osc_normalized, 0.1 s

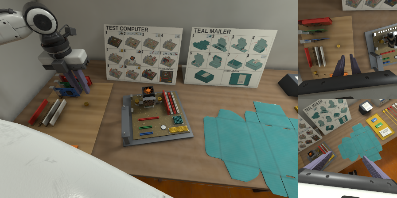R 369 -219 389, 42 3 -91, -34 -92 -19, 128. L 362 417 157, 1 -1 -100, 41 -91 1, 21. Base. Camera 140 31 529, 59 26 -77, 40 -92 0

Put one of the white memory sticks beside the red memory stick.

[0.000, 0.000, 0.000, 0.000, 0.000, 0.000, -1.00, -0.080, 0.134, -0.002, -0.003, 0.004, -0.011, 0.68, 0.000, 0.000, 0.000]
